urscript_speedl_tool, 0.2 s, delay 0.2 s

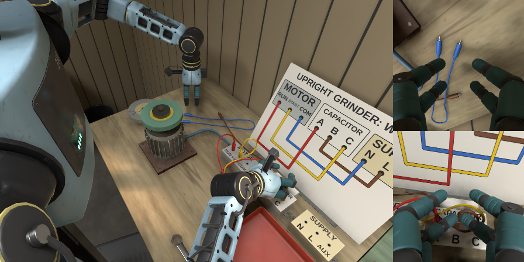R 216 563 369, 68 55 48, 63 -11 -77, 29, tips 19 -22 131, 19 22 131, -19 9 128, -19 -9 127. L -27 566 721, -3 100 0, 0 0 100, 35, tips 19 26 131, 19 -25 131, -19 -25 132, -19 26 131. Base. Camera 1453, -1 72 70, 100 2 0

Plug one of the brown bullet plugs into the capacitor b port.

speedl(in_tool([0.015, 0.005, -0.014, 0.11, -0.03, 0.16]), a=5) # right
rq_move(190) # right
set_thumb([0.000, 0.000, 0.000]) # right
set_index([0.000, 0.000, 0.000]) # right
set_middle([0.000, 0.000, 0.000]) # right
set_ring([0.000, 0.000, 0.000]) # right
speedl(in_tool([0.000, 0.000, 0.000, 0.00, 0.00, 0.00]), a=5) # left
rq_move(175) # left
set_thumb([0.000, 0.000, 0.000]) # left
set_index([0.000, 0.000, 0.000]) # left
set_middle([0.000, 0.000, 0.000]) # left
set_ring([0.000, 0.000, 0.000]) # left
set_base([0.000, 0.000, 0.00])
